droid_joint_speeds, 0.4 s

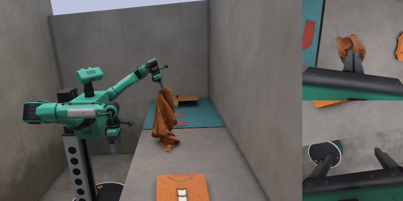R joints 20 119 -17 108 118 -87 8, 394 -570 314, 0 0 -100, 0 -100 0, 110. L joints 120 25 -85 89 -82 99 -114, 605 74 457, 35 1 -94, 0 -100 -1, 3. Torso joints 589. Base. Camera 707 -1529 840, -12 95 -28, 99 10 -8

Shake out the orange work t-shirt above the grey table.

[0.00, 0.00, 0.00, 0.00, 0.00, 0.00, 0.00, 0.00, 0.00, 0.00, 0.00, 0.00, 0.00, 0.00, 0.00, 1.00, 0.000, 0.000, 0.000, 0.000]
